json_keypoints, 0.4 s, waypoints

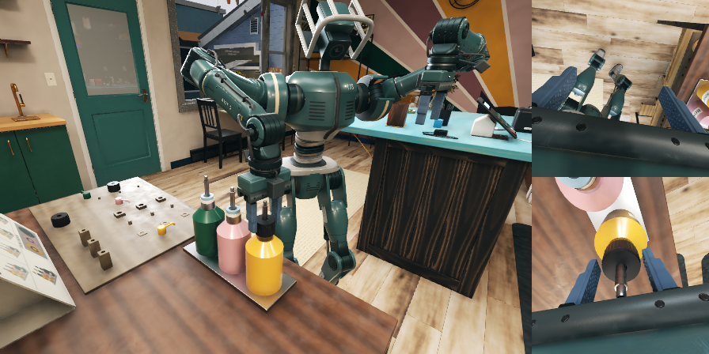R 500 -350 992, 0 0 -100, -42 91 0, 57. L 401 142 1194, 0 0 -100, 47 -88 0, 110. Base. Camera 984 -482 1307, -89 25 -38, 26 97 2
{"right": {"points": [499.8, -350.6, 1111.6, 516.0, -385.0, 991.4, 483.6, -315.0, 991.8]}, "left": {"points": [400.7, 141.9, 1314.3, 431.0, 84.8, 1194.1, 370.1, 199.6, 1194.4]}, "base": [0.0, 0.0, 0.000]}

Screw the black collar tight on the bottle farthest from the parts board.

{"right": {"points": [499.3, -350.9, 1111.6, 537.6, -357.9, 991.7, 462.0, -342.6, 991.5]}, "left": {"points": [400.8, 142.0, 1313.1, 431.3, 84.8, 1193.1, 369.9, 199.4, 1193.2]}, "base": [-0.6, -0.3, 0.001]}
